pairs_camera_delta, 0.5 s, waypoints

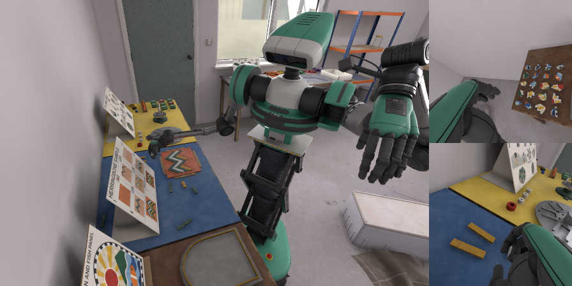R -390 85 1324, -35 88 33, -53 -48 70, 10, tips 17 29 106, 18 65 108, 6 43 74, -10 40 66, -21 39 60. L 323 34 468, -3 84 55, 42 -49 77, 96, tips 15 12 123, 21 -106 124, 4 -106 125, -13 -107 122, -28 -104 102. Base. Camera 837, 3 -84 -55

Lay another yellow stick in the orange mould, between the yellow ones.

R: position x=-61 y=+32 z=-8 rotation rx=+0.0 ry=+0.0 rz=-0.1 grip=-1 thumb thumb_x=+0 thumb_y=+0 thumb_z=+0 index index_x=+0 index_y=+0 index_z=+0 middle middle_x=+0 middle_y=-1 middle_z=+0 ring ring_x=+1 ring_y=+0 ring_z=+0 little little_x=+0 little_y=+0 little_z=-1 | L: position x=+0 y=+0 z=+0 rotation rx=+0.0 ry=+0.4 rz=-0.3
